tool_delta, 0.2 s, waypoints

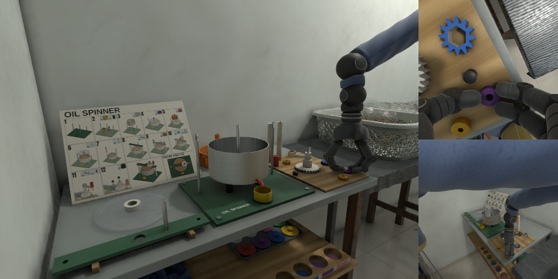R 471 342 788, -1 100 -9, 100 0 -9, 18, tips 0 -21 158, 15 19 159, -15 19 160. Base. Camera 353, -1 25 97, 100 4 0

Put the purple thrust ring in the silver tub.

R494490440500500501485t500504498i500496499m500496498 B500500500
